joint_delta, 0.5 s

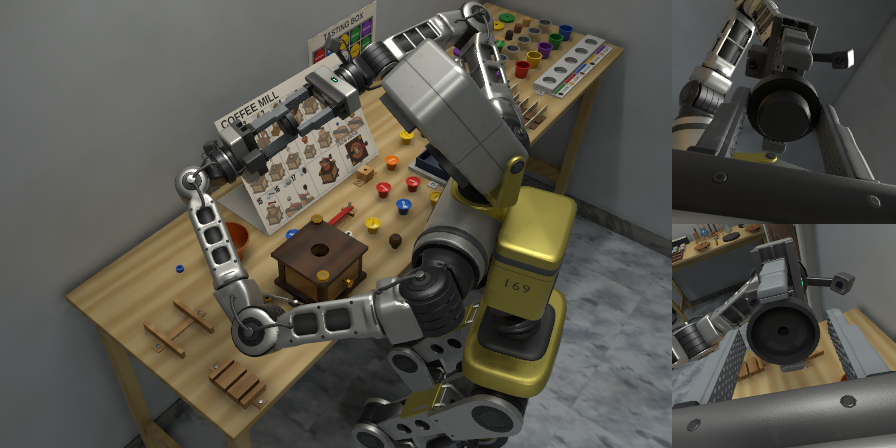R joints 129 54 -101 126 -88 21 29, 413 -14 405, 48 84 -26, 87 -50 0, 68. L joints 65 22 -41 80 -25 75 28, 421 0 401, -48 -84 26, 13 22 97, 55. Torso joints 321. Base. Camera -89 894 1140, 30 -65 -70, -91 -41 0

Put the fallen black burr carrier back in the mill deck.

R502499498501488500514452 L500500500500500500500490 B500500500
